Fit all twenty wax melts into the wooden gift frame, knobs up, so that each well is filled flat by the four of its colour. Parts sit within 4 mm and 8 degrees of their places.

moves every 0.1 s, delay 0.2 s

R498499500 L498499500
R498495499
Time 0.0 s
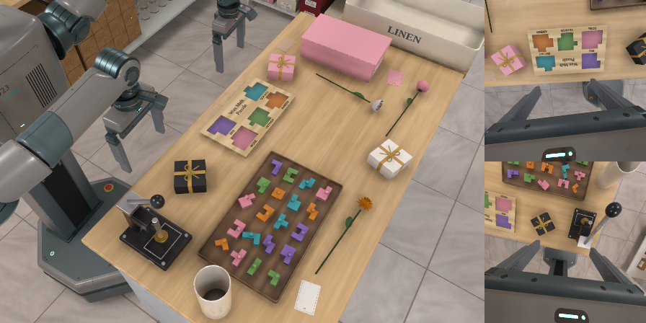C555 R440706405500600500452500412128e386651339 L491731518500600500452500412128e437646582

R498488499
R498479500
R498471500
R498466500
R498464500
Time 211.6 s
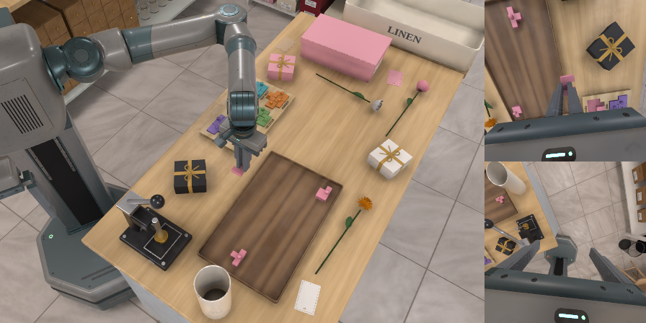C555 R388687342500600500411500455128e307638324 L502755430500600500418500557012e487683517

L504504568e463458546
L503512561e469468534
L502521551e476478525
L501528536500501500500e487490513
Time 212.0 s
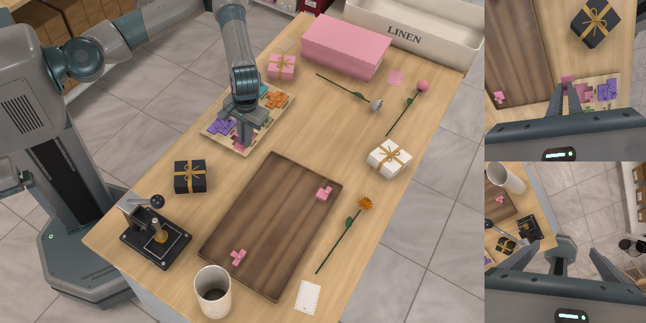C555 R388687342500600500411500455128e307638324 L504756453500600500418500557012e475669533

L500532523
L500531513
L499527507
L499519503
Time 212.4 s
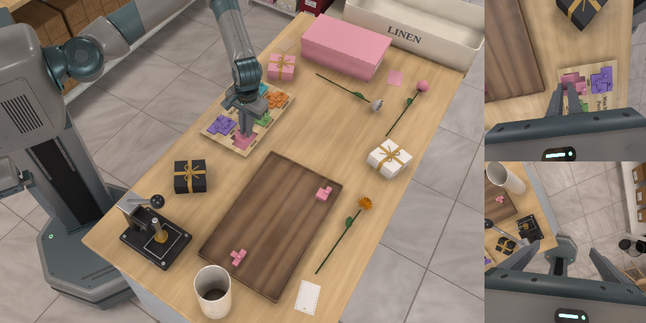C555 R388687342500600500411500455128e307638324 L504765464500600500418500558012e472666536

L499513501
hold
hold
hold
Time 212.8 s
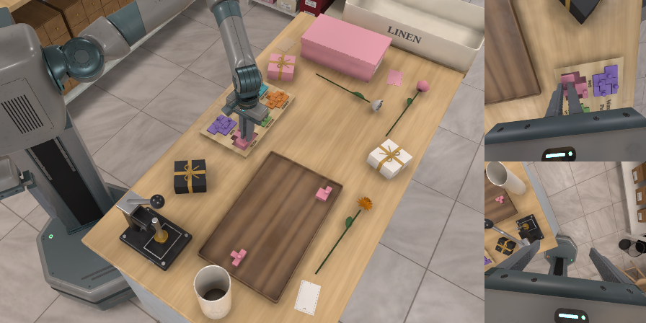C555 R388687342500600500411500455128e307638324 L505772465500600500419500558012e473667535

hold
L498499501
L498501502
L498503502
L499505502
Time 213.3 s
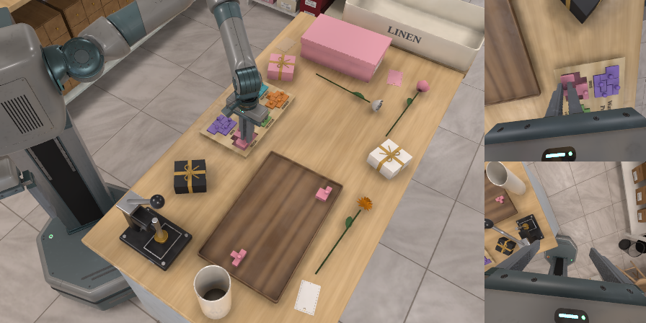C555 R388687342500600500411500455128e307638324 L505772465500600500419500558012e473667535

L499506502
L499507501
L499507501
L499506500
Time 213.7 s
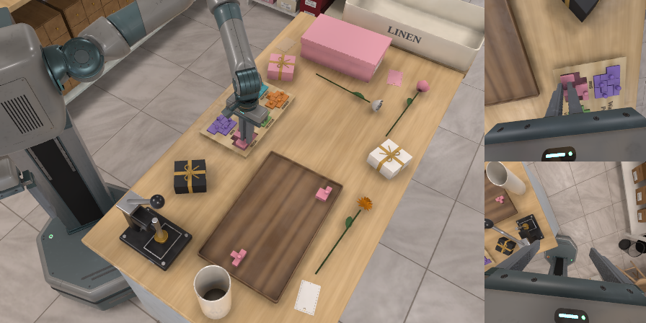C555 R388687342500600500411500455128e307638324 L505775465500600500419500558012e474667535

L499506500
L498506500
L498507500
L498506500
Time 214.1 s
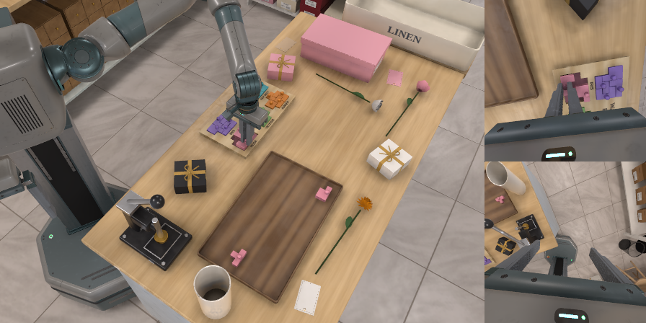C555 R388687342500600500411500455128e307638324 L505777465500600500419500558012e474668534

L499504501
L499502501
hold
hold
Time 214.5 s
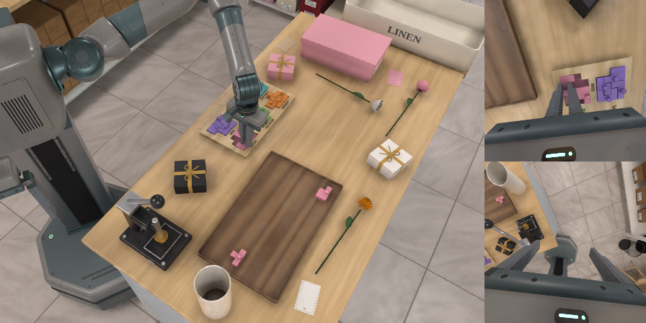C555 R388687342500600500411500455128e307638324 L505779465500600500419500558012e475669533

L499500500500500500510
L499500500500500500508
hold
hold
L499497500
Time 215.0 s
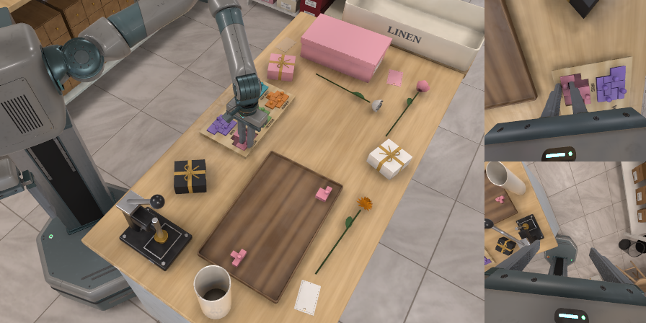C555 R388687342500600500411500455128e307638324 L505779465500600500419500558020e475669533

L499491500
L500481499500499500500
L506470495500496500500
L514464488500494500505
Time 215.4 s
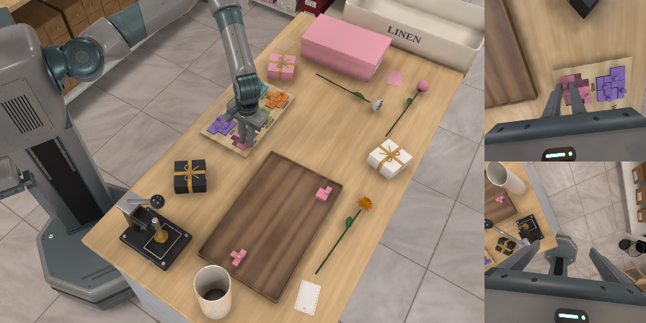C555 R388687342500600500411500455128e307638324 L505777465500600500418500558020e475668534

L529468477500491499500
L542477466500489500500
L552487459500488500500
L556494456500487500500
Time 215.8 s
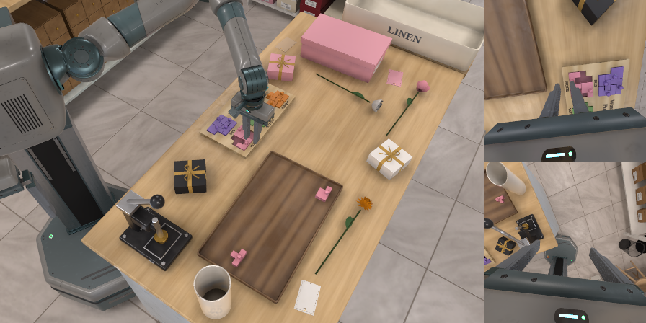C555 R388687342500600500411500455128e307638324 L513767459500600500414500551025e477670531

L557497455500487499500
L556498455500487499500
L556498455500487499500
L557499455500487499500
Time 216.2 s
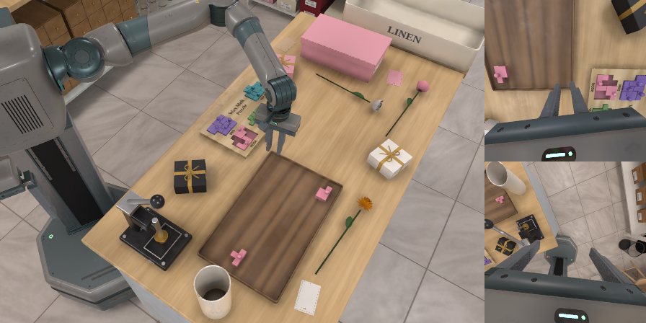C555 R389687342500600500411500455128e307638324 L531766445499600500407499538025e487684517

L557499455500487499500
L555500456500487499500
L551501459500488498500
L546503463501489498500
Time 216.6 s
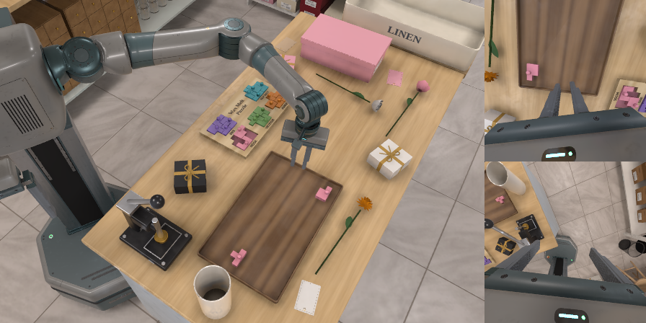C555 R388687342500600500411500455128e307638324 L550766430499600500403499524025e495699496

L540506468501491498500
L532509474501492498500
L522514482501494498500
L513517490501496498500
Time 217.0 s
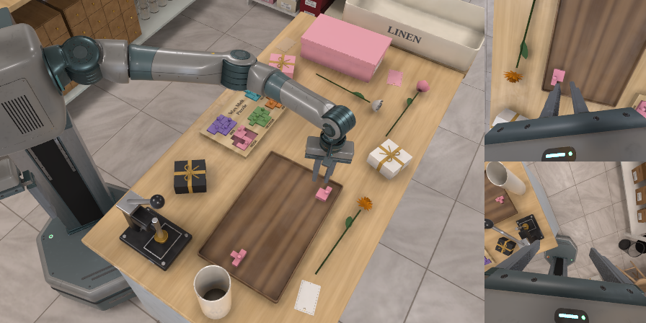C555 R388687342500600500411500455128e307638324 L564768419498600500401498513025e497705472

L507515496
L503511500
L500505500500499499500
hold
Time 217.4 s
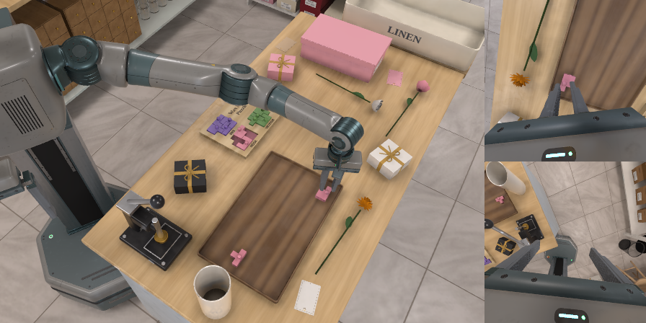C555 R388687342500600500411500455128e307638324 L568773416499600500400499510025e497707464

hold
L498499501
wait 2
L498502501
L498508502500500500495
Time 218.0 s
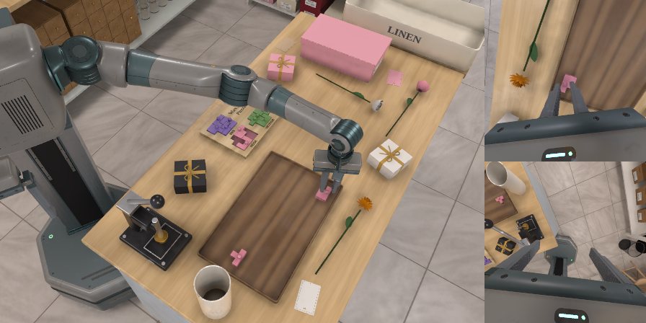C555 R388687342500600500411500455128e307638324 L568774416500600500400500509025e497707464

L498511502
L499512501
L499509501
L498506500
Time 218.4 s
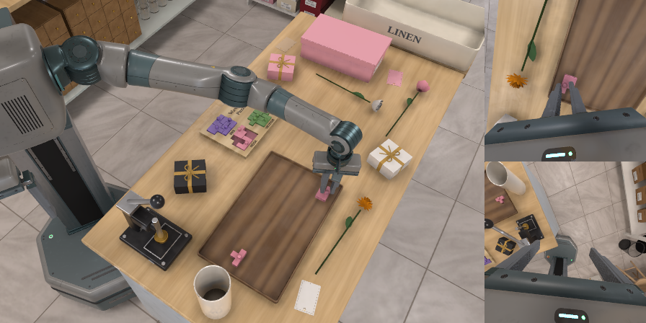C555 R388687342500600500411500455128e307638324 L568777417499600500400499509020e497709464

hold
L498500501500500499488
L498499501
hold
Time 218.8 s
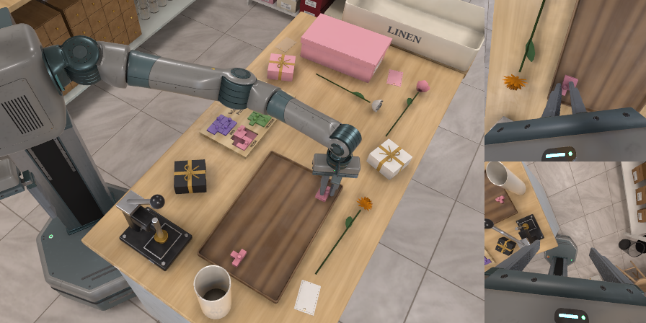C555 R388687342500600500411500455128e307638324 L568779417500600500400500509015e496709464

hold
hold
L498499501500500500495
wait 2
L498492501
L498484501
L498471501500497500500
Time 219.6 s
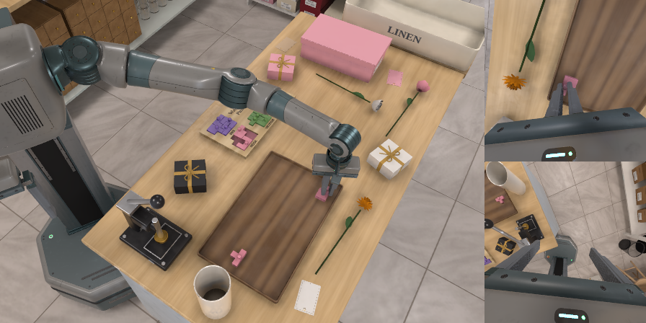C555 R388687342500600500411500455128e307638324 L568779417500600500400500509012e496709464

L496459502499493500500
L490448508499485500500
L482444517500478500500
L471451530500472500500
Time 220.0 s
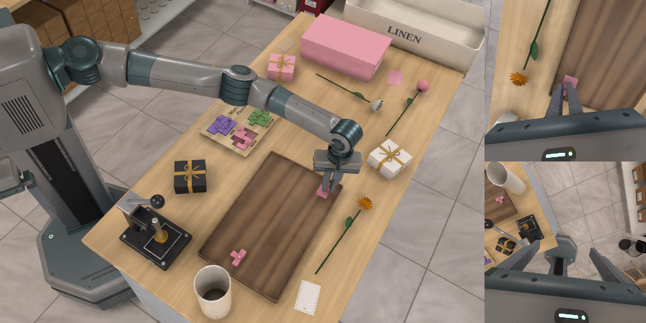C555 R388687342500600500411500455128e307638324 L568770417500600500400500505012e497705467

L461464541500470500500
L453479549500469501500
L448489553500469501500
L446494554499468502500
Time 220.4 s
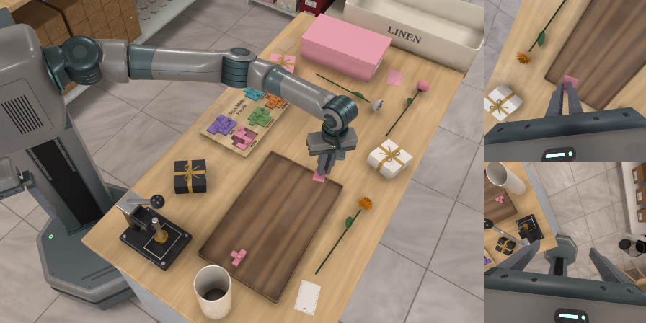C555 R388687342500600500411500455128e307638324 L559756426502600500403502475012e496701488

L445497554499468502500
L444498554499468502500e472445568
L444498555500469502500e468443560
L444499555499468502500e464445555
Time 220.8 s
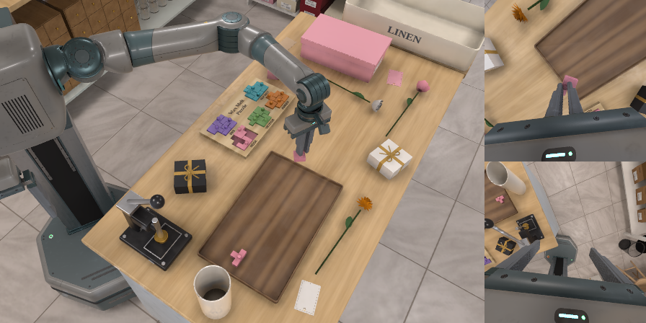C555 R388687342500600500411500455128e307638324 L543755443502600500417501444012e489686514

L445500556499468501500e461448550
L446501555499468501500
L448503553500469501500
L453511548500471501500
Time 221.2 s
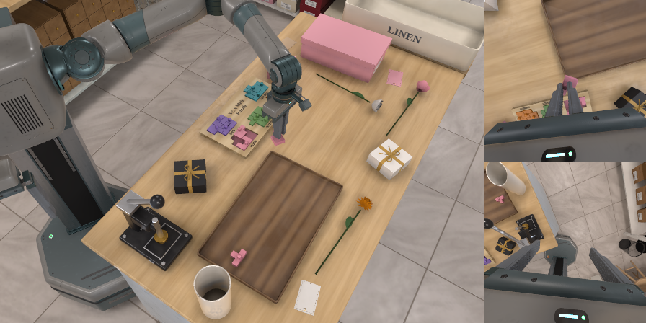C555 R388687342500600500411500455128e307638324 L526755460501600500442501419012e476668531

L459520541500473501500
L470528530500477501500
L479533521500480501500
L488532512500485501500
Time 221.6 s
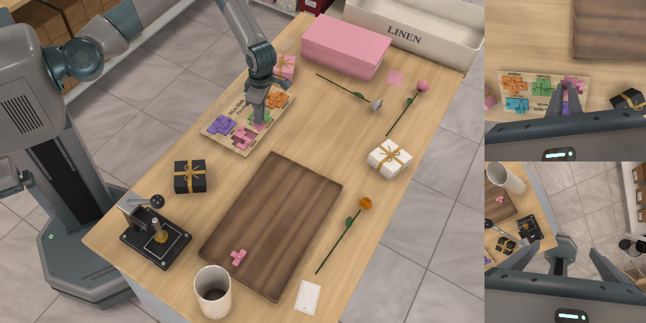C555 R388687342500600500411500455128e307638324 L512759475501600500470501405012e466658540

L494528506500489500500
L497520502
L498514501
hold
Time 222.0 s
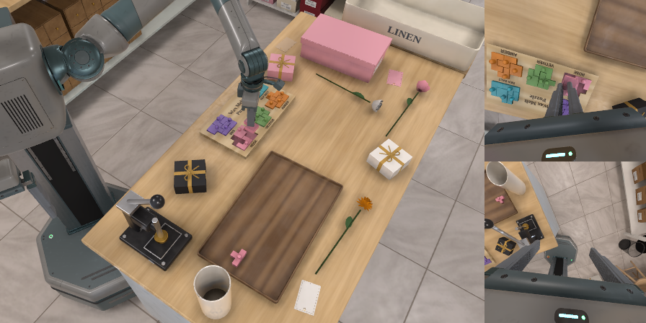C555 R388687342500600500411500455128e307638324 L509769479500600501487500401012e467659539

hold
hold
hold
hold
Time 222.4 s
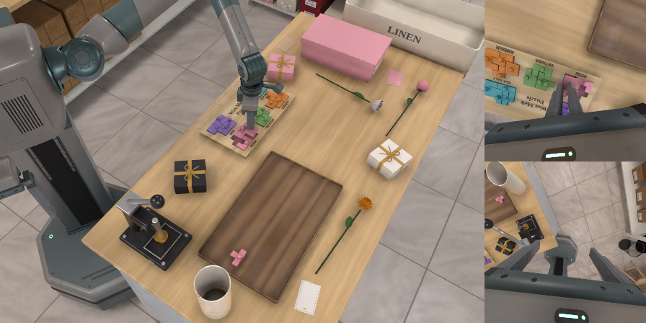C555 R388687342500600500411500455128e307638324 L508772479500600500488500401012e468659539

L498501500
L498504501
L498506501
L499506501
L499506501
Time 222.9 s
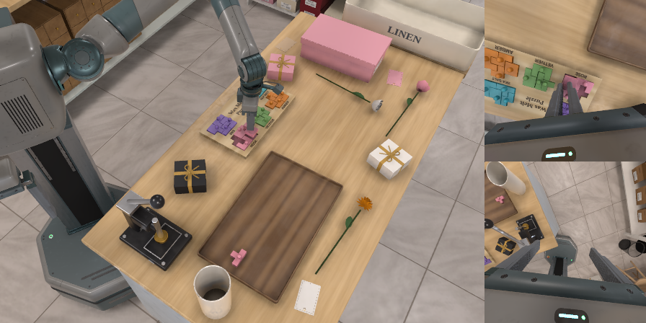C555 R388687342500600500411500455128e307638324 L508773479500600500488500401012e468660538

L499506501
L498506501
L499506500
L499507500
